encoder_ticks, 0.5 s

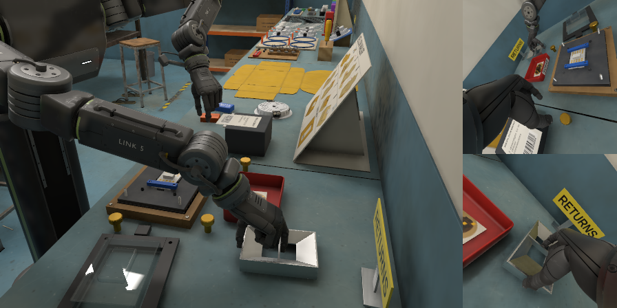R joints 78 13 -97 31 94 -38 -3, 735 -142 25, 0 0 -100, 94 35 0, 42, tips 13 0 105, 13 74 105, 6 37 56, -8 34 51, -18 33 46. L joints 112 55 -125 133 52 -46 63, 438 132 117, 0 0 -100, -86 51 0, 22, tips 13 -16 105, 13 -63 105, 5 -37 62, -8 -34 56, -18 -33 50. Torso joints 662. Base. Camera 929 -600 473, -43 77 -47, 87 49 -1
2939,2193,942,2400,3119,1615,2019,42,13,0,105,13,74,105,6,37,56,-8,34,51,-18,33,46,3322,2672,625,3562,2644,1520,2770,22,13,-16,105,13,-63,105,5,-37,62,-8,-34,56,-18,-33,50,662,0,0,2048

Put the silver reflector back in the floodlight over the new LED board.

2980,2228,951,2465,3113,1577,2023,28,14,17,105,14,59,105,6,37,53,-9,35,48,-18,34,44,3322,2672,625,3562,2644,1520,2770,22,13,-15,105,12,-63,105,5,-37,62,-9,-34,55,-18,-33,50,662,0,0,2048
